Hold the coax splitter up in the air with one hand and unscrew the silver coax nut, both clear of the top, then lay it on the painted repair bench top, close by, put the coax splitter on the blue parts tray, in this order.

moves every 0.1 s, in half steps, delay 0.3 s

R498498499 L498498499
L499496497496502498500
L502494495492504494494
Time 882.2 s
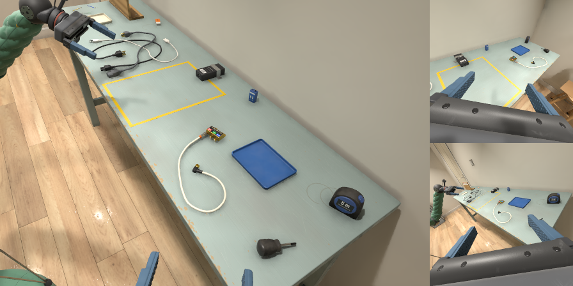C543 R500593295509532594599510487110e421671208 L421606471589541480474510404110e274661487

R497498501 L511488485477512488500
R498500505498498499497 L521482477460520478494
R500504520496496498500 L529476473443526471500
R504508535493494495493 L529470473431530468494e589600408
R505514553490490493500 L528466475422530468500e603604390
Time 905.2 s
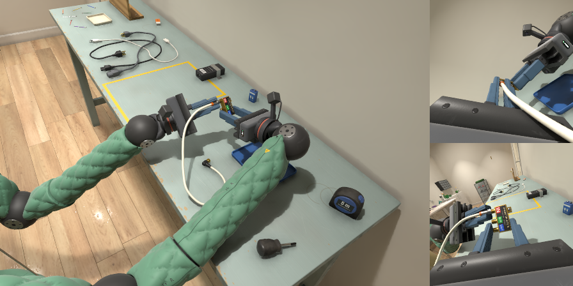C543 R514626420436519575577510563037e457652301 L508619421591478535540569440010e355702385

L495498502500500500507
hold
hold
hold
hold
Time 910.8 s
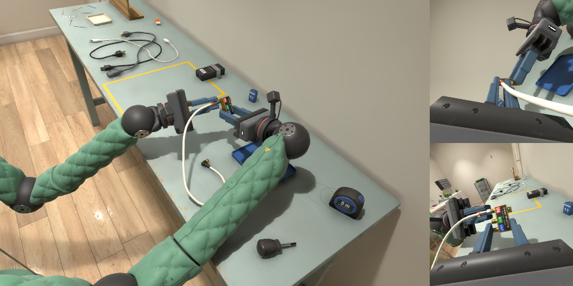C543 R514626420436520574577510564037e458651301 L507619421594485530528583452010e355701399

hold
L495498502500500500500
hold
hold
L496498500
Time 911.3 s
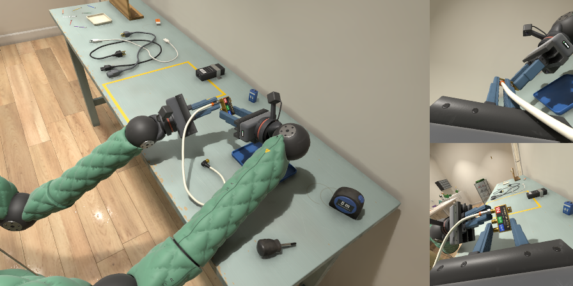C543 R514626420436519574577510563037e457651301 L508619421591478535540569440010e355702384

L497496501500500500500
hold
hold
hold
L497496501500500500500
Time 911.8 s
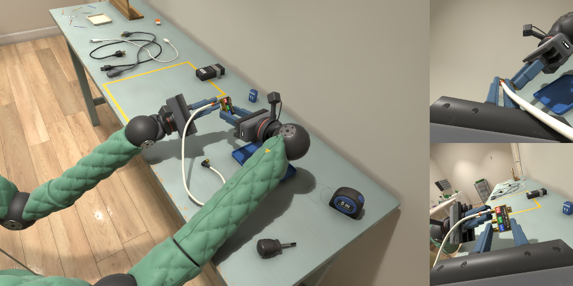C543 R514626420436519575577510563037e457652301 L508619421591478535540569440010e355702384

hold
hold
hold
L497498501500500500507
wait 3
L497498501502500501500
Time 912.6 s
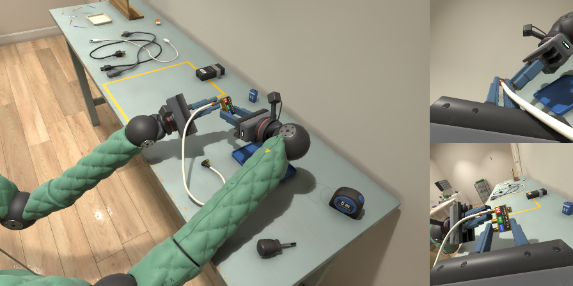C543 R515626420436519575577510563037e457652301 L508619421591478535540569440010e355702385

L496498500512500512500e502498540
L496498500527502523500e501496568
L497496501545506537500e506490595
L499498502563508552500e516480608
L498498499572510560500e530472601
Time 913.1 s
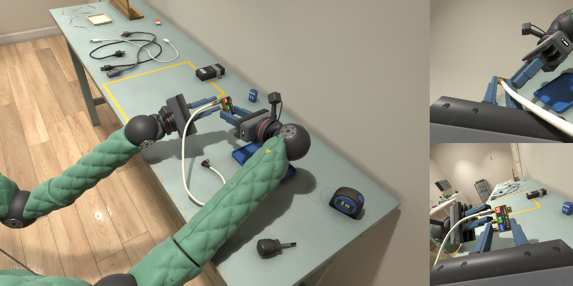C543 R515625420436519575577510563037e457651301 L508619421592480534537573443017e355702388

L499498497575512564500e537456624
L499498497578512567500
L497496501581512569500e554408666
L497498501582512571500
L497496501586512573500e574380624
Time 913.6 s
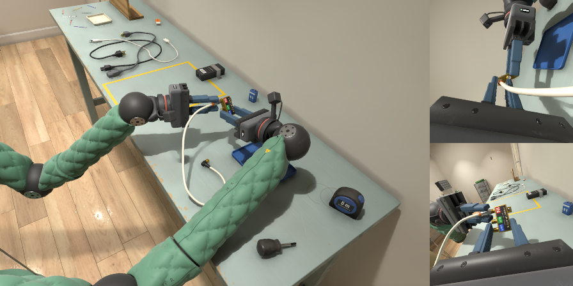C543 R515626420436519575577510563037e457652301 L508620421597509523492600495017e359696416

L496496498586512573500
L497496503586512573500e574380574
L498496499583512574500
L497494501586510573500e571382542
L496496498581510569500
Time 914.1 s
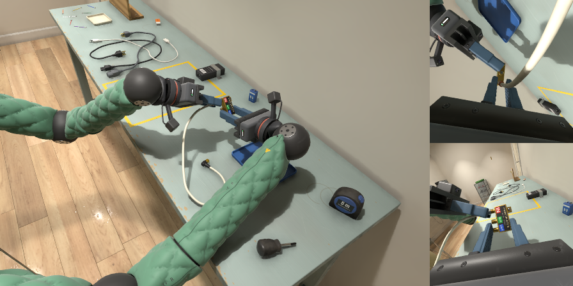C543 R515625421436519575577510563037e457652301 L507620421580546538441548565017e376667452

L496496500571510562500e549404522
L497494501555508548500
L497494501537504534497
L496498498520502520496
hold
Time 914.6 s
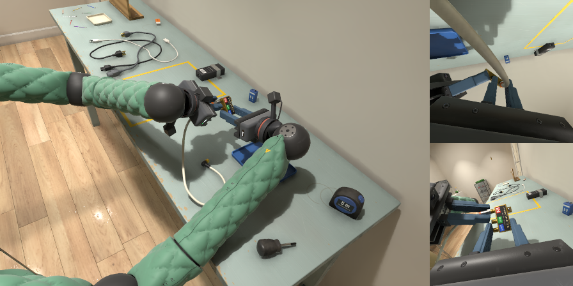C543 R515625420436519575577510563037e457652301 L507620422553547571449451570017e393637464

L498496499500500500497
hold
L499496497501500498497
hold
hold
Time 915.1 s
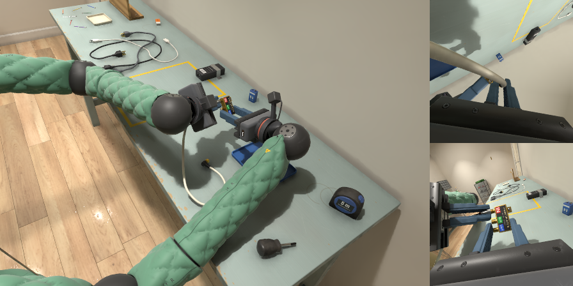C543 R515625420436519575577510563037e457652301 L507620422547541578460431560011e396630465

hold
Le504490502
Le504474511
Le506468511
Le506468511
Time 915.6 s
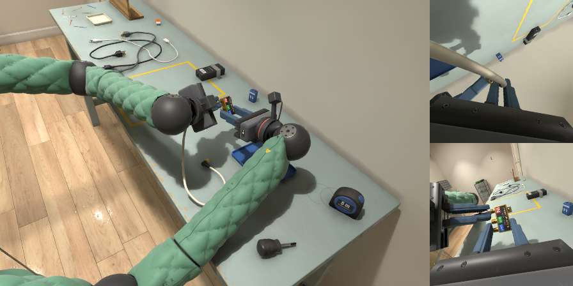C543 R515625420436519575577510563037e457652301 L507620422547540579460431560010e396630465

L498496499492500494500
L498496499479498482500e488538493
L499498497460496467500
L499498497440492452500
L499496497428490440500e453596484
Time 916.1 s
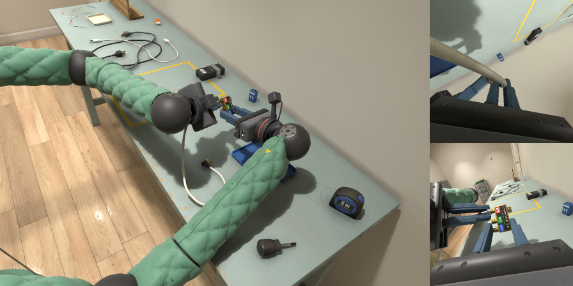C543 R515625420436518575577510563037e457652301 L507620422548542577457435563010e397623469

L499496497421490432500
L498496499416488428500e433616468
L496496498416486428500
L498496499416486428500e426622439
L499496497416488428500
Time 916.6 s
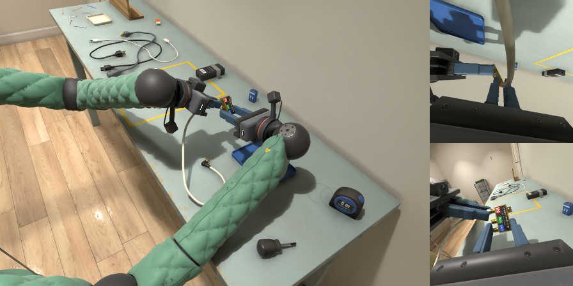C543 R514625421436519574577510563037e457651301 L507620421569553549436512576010e385646465

L499496497416488428500e430622397
L496496498415486430500
L496496498420488434500e450602347
L496496498428488440500
L496498500434488442500e475558349
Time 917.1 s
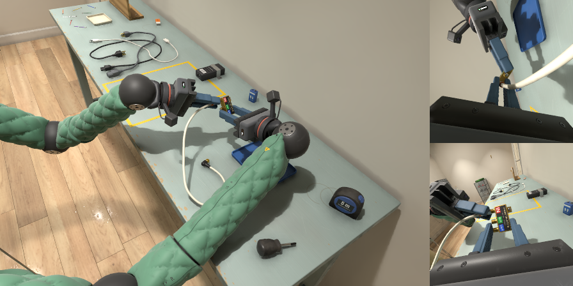C543 R514626421436520574577510564037e458651301 L508620421594525523470593521010e365680446

L496498498430488441500e481538374
L497498501436490448500e491522391
L496498498452494461500e503512394
L497498497469496476500
L497498497485496489500e512498424
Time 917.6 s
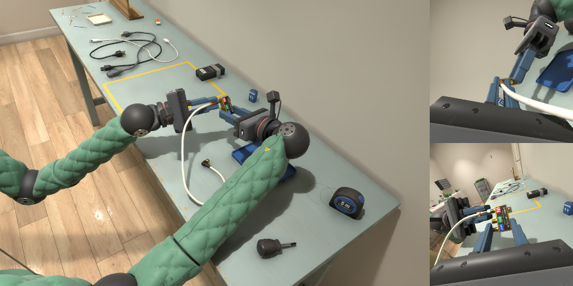C543 R514626421436520574577510564037e458651301 L507619422595487529526585455010e354700406

hold
hold
hold
R499494502
hold
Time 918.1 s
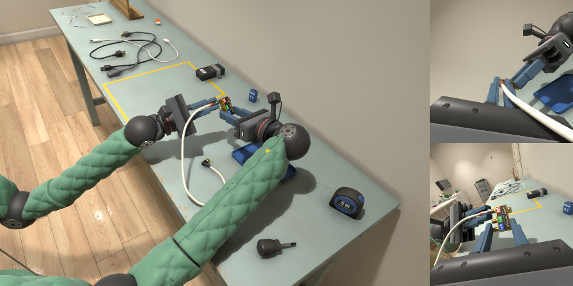C543 R514626420436519574576510564037e457651301 L507619421591478535540569440010e354702385

hold
L497496497502500501507
hold
hold
L499496497500500500500
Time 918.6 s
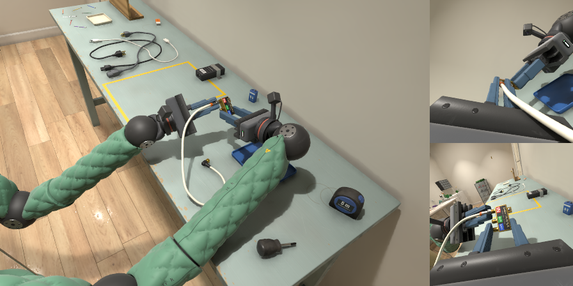C543 R514626420436519574576510564037e457651301 L507619422591478535540569440010e354702385

L500496500503500503500e507498503
L500496500514502513500e507498529
L500496500531504524500e504494576
L499498502550506540500e507486612
L498498504564508554500e518478613
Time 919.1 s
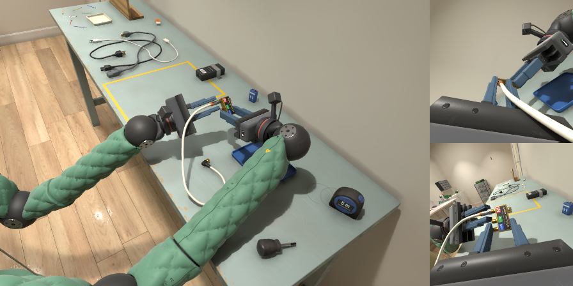C543 R515625420436519575577510563037e457651301 L507619421592479535538572442017e354702386

L498498499570510559500e532468601
L499496497573512563500e539450631
L499496497578512567500
L497498501583512569500e556402665
L497498503588512574500
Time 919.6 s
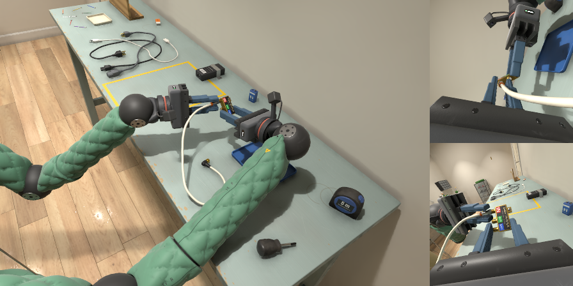C543 R515625420436519575577510563037e457651301 L508620421597507524496599489017e357698410

L497498503585512575500e574382615
R497496497 L496496498585512575500
L498494499586512573500e576378571
L498494499586512573500
L497494501584512572500e568384539
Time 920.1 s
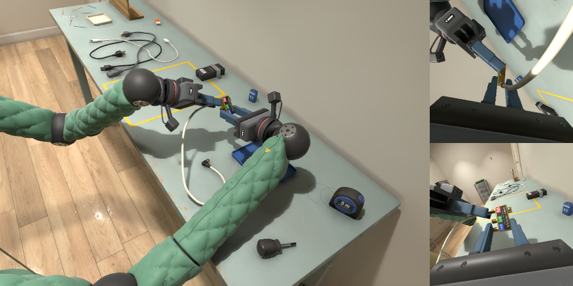C543 R515625421436519575577510563037e457651301 L507620422581545537442554561017e373672449

R498496499 L496496500579510568500
L497496501568508558500e547410516
L498496499550506546500
L498494499535504531497
L497496497519504517496
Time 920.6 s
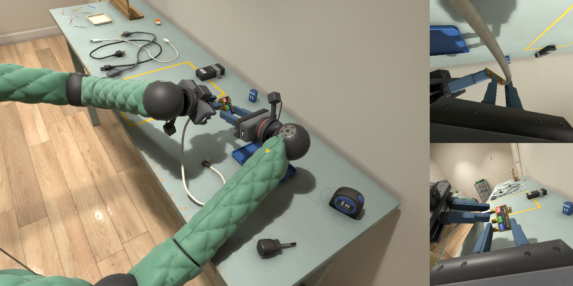C543 R515626420436519575577510563037e457652301 L507620422553547570447455571017e391640464

hold
L498498499500500500497
hold
L498496499500500500497
hold
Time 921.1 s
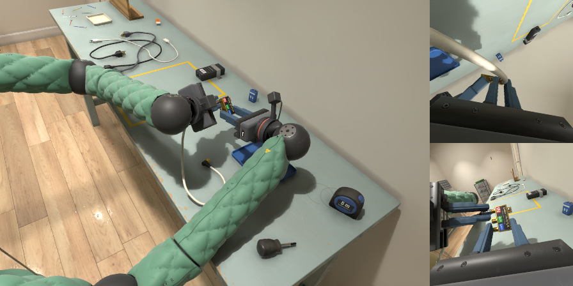C543 R515626420436519575577510563037e457652301 L507620422547541578460430560011e396629466

L498498499
hold
L499498497e505486504
Le506470511
Le506468511
L498496499496500498500e504474511
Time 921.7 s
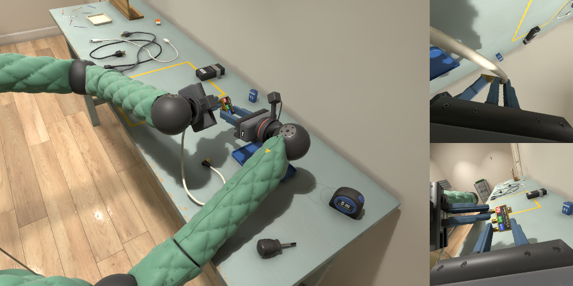C543 R515626420436519575577510563037e457652300 L507620422547540579460430560010e396629466

L498498499487500490500e496512498
L498498499476498481500
L499498497457494464500
L499498497439492449500
L499500497424490438500e449604482
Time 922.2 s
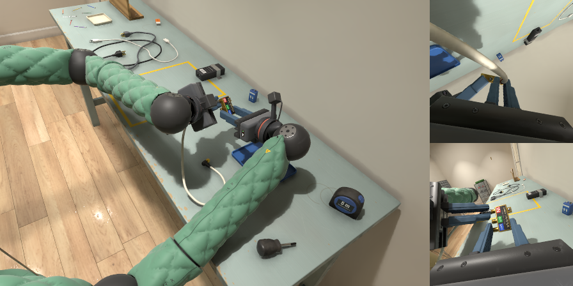C543 R515626420436519575577510563037e457652300 L507620422548542577458434562010e396623469

L499498497417490431500
L500498496416488428500e431622463
L500500496412488426500
L501500498414488427500e425624436
L501500498413488429500
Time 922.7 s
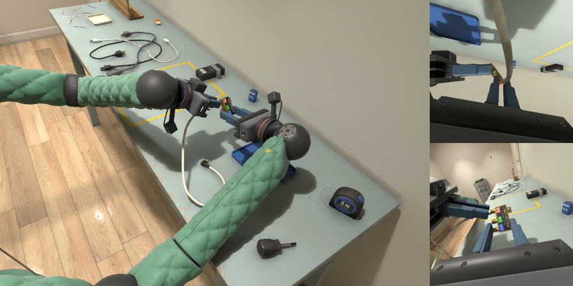C543 R515626420436520574577510563037e458651300 L507620422567553552436505577010e385646465

L501498498415488430500e432622391
L499498497414488427500
L499498497422488435500e452600346
L499500497427490442500
L499498497434490447500e482560322
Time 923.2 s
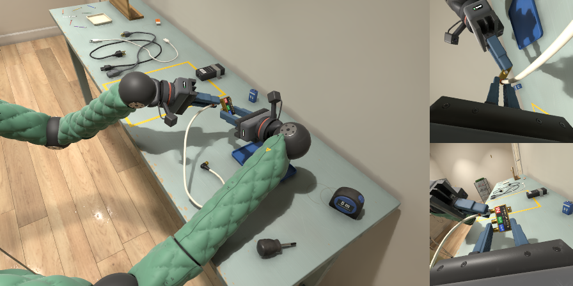C543 R515626420436520574576510564037e458651300 L507619421593528525466590527010e364680445

L498500499436490448500e489538342
L498498499439492451500e494520369
L497500501453494462500e503508394
L497500501466494472500e506502422
L497500501482498486500
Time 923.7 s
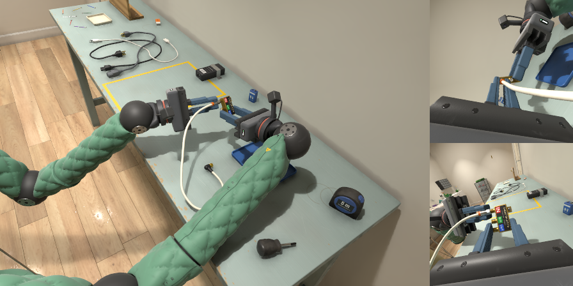C543 R514625420436520574576510564037e458651301 L507619421596490528521589460010e355701402

L497498501493500497500
hold
hold
hold
hold
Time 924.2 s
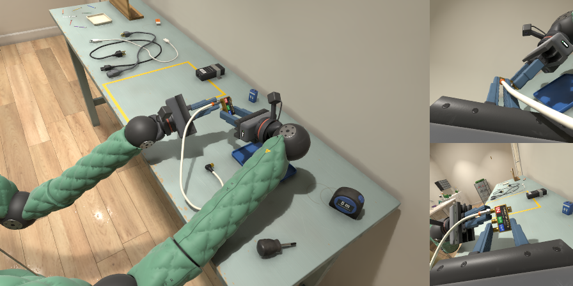C543 R515626420436519575577510563037e457651301 L507619421591478535540569440010e354702385

hold
hold
L496498500
L496498500500500500507
hold
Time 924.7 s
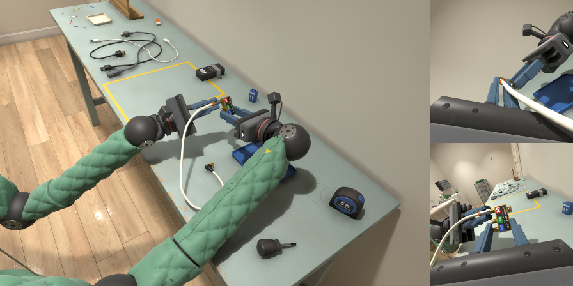C543 R515626420436519575577510563037e457651301 L507619421591478535540569440010e355702385

hold
hold
L497496501502500501500
L499496502511502509500e505498528
L499496502525504522500e504496570
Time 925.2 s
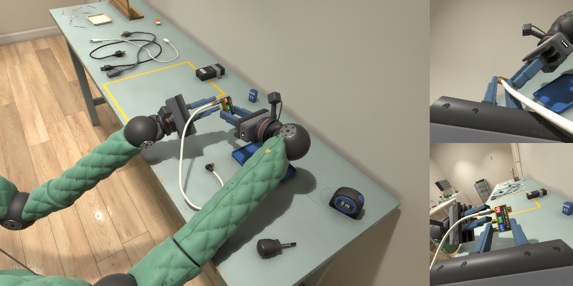C543 R515625420436519575577510563037e458651301 L507619421591478535540570440017e354702384

L499496502545506537500e506488610
L498498504561508551500e515480616
L497498501570510559500e528472595
L497498497573512563500
L498496495578512565500
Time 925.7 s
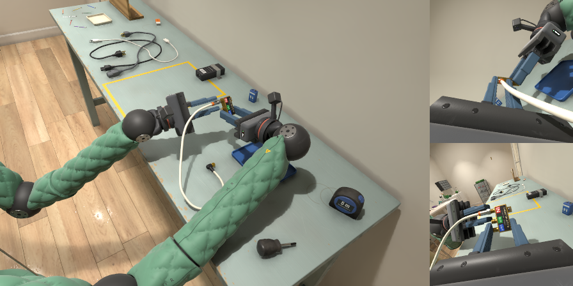C543 R515625420436519575577510563037e457651301 L507619421595487530525586456017e355701398

L497498501583512569500
L498498504584512572500
L497498501584512572500e571384617
L498496499586512573500
L497496501584512572500e575382572
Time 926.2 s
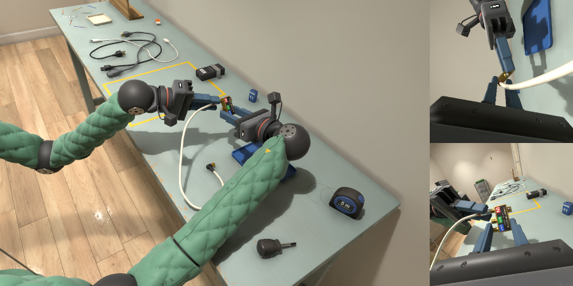C543 R515626420436519575577510563037e457652301 L507620421593527525467591526017e365686435

L496496498586512573500
L497496501584510572500e569384541
L497494501579510568500
L497494501571508562500
L496496498557506549500e539424511
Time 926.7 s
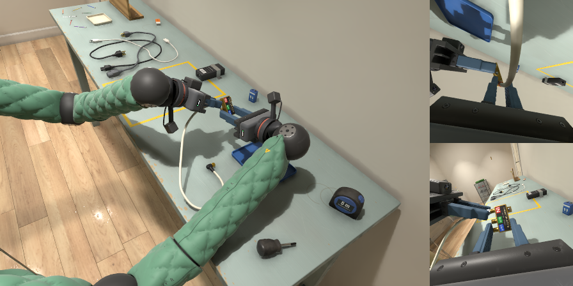C543 R514626421436519575577510563037e457652301 L507620421568552552436507577017e384654459

L498496499536506531497
L497496501519504517496
L498496499508500508500
L498496499501500503500
L499498497498500499497
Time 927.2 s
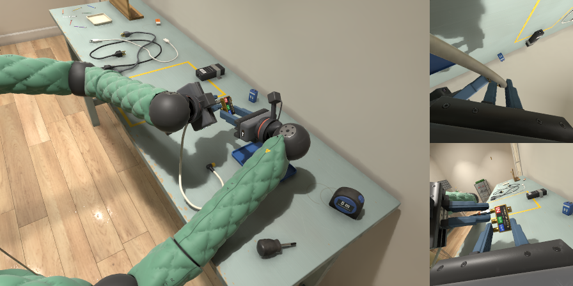C543 R515625420436519575577510563037e457652301 L507620422548541577457434562017e395630466

hold
hold
Le504492502
Le505476509
Le506468511
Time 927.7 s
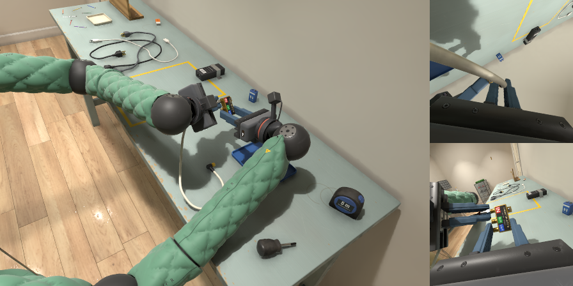C543 R515626420436519575577510563037e457652300 L507620422547541578460431560012e396629466

Le506468511
L496496498492500494500e497504501
L498496499479498482500
L499498497460494467500
L499498497442492453500
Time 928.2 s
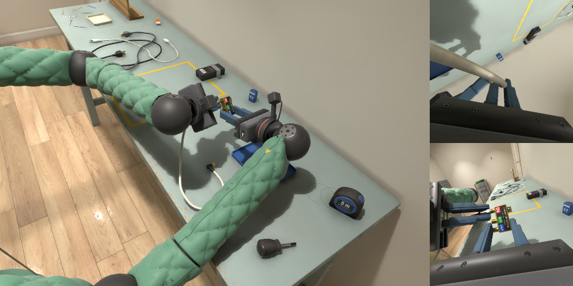C543 R515626420436519575577510563037e457652300 L507620422547540579460431560012e397622469

L497498497426490439500e451600483
L496496498419488431500
L496496498414488427500e433620468
L499498497416488428500
L499498497414486427500e424626440
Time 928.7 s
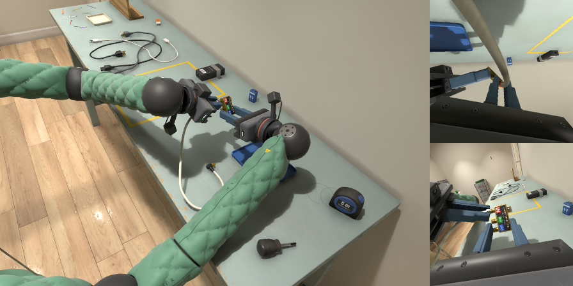C543 R514626420436519574577510563037e457652300 L507620422560553560440480577012e389639466

L497496497414486427500
L497496497414488427500e427624398
L497496497416488428497
L498496499422488433500e448602350
L498498499429488438500
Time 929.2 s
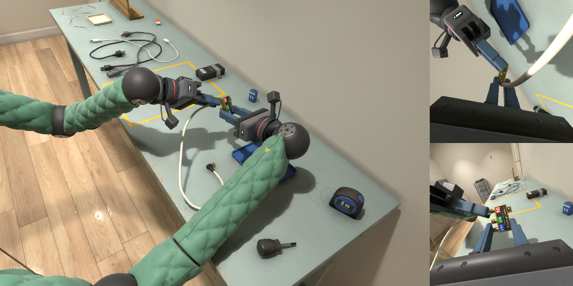C543 R514626421436520574577510563037e458651300 L507620421588538529453576544011e369672452

L496498498433488444500e477564319
L496498498436490448500e487542341
L496498498441490450500e494524369
L496500498451492459500e501512384
L496498498465496471500e507502415
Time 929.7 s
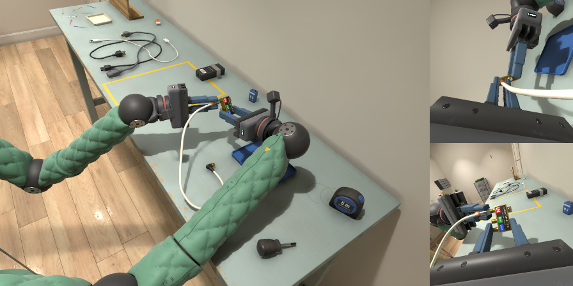C543 R514626421436520574577510564037e458651301 L507619421597498525509596473010e356698411

L496498498479498484500e508498453
L496498500
hold
hold
hold
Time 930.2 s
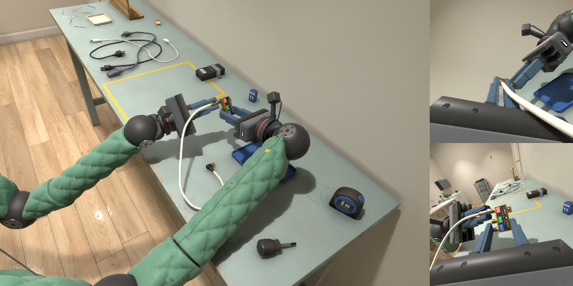C543 R514626420436519574577510563037e458652301 L507619421591478535540570440010e354702385

L498496499
L497496501500500500500
hold
hold
hold
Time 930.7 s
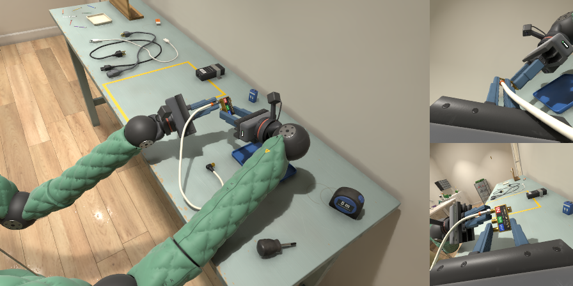C543 R514626420436519574577510563037e457652301 L507619421591478535540569440010e355702385

L496498500500500500507
hold
hold
hold
hold
L500496500508500508500e507496514
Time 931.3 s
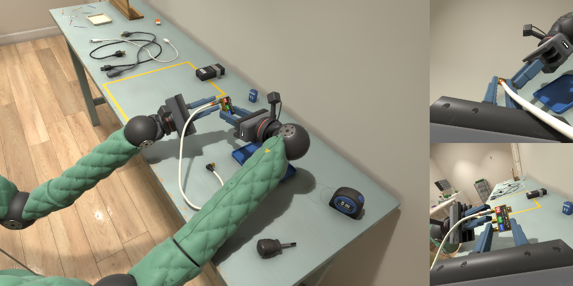C543 R515626420436519575577510563037e457652301 L507619421591478535540569439017e354702385

L501496498521502518500e507496544
L501496498539504530500e506492590
L500498500556506547500e511484619
L497498503567510556500e523476602
L496498498572512560500e532464606
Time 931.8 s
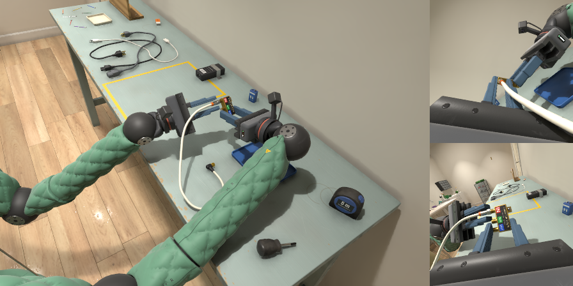C543 R515626420436519575577510563037e457651301 L507619421593483532532579448017e354702389

L500496496577512564500
L498496499579512568500
L497498503582512571500e562398656
L497498501584512572500
L497498501584512572500e574382605
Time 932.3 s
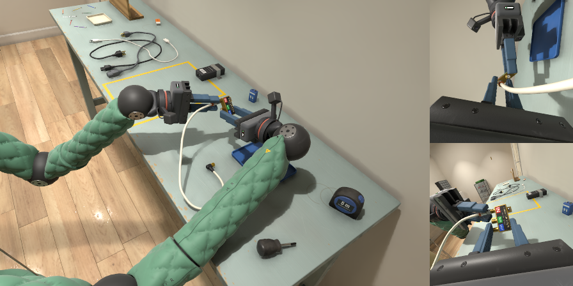C543 R515625420436519575577510563037e458652301 L507620421595519523478597512017e360694421

L497496501586512573500
L497496501586512573500e575378564
L496496498584510572500
L496494500584510572500
L497496501576510566500e555396524
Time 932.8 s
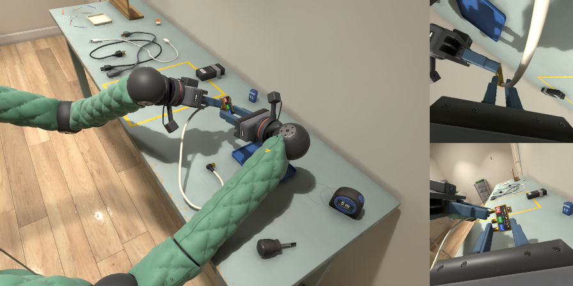C543 R514626421436519575577510563037e457652301 L507620421574551545437527573017e379664455

L497494501564508554500
L498494499546506540500
L499496497528504525497
L498496499512502512496
hold
